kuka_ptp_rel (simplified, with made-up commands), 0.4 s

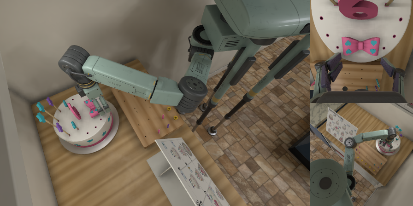R joints -66 109 78 86 72 102 133, 729 184 995, 1 1 -100, 40 -92 0, 102. Torso joints 610. Base. Camera 553 539 1591, -9 -46 -88, -99 16 1

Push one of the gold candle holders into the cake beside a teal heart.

PTP_REL {A1 -8.16, A2 1.45, A3 -3.30, A4 15.28, A5 -4.74, A6 -2.68, A7 -21.82}
GRIP(90.1)
